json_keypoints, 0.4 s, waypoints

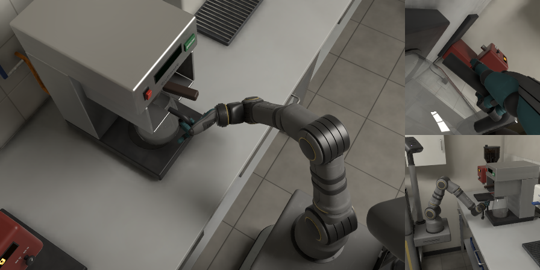R 547 -29 159, 99 11 -4, -10 99 9, 0, tips 54 82 65, 19 34 49, 5 37 45. Camera 125 445 1238, 27 -38 -88, -84 -54 -2
{"arm": {"points": [427.6, -41.6, 163.7, 547.9, -38.6, 158.2, 545.8, -18.7, 159.9], "thumb": [54.1, 81.7, 65.4], "index": [18.6, 34.1, 49.2], "middle": [4.6, 37.2, 45.5]}}

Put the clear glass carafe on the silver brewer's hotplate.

{"arm": {"points": [440.0, -31.9, 161.7, 560.3, -29.0, 157.1, 558.2, -9.2, 158.8], "thumb": [54.2, 80.7, 66.9], "index": [19.1, 36.5, 47.3], "middle": [4.6, 40.8, 43.6]}}
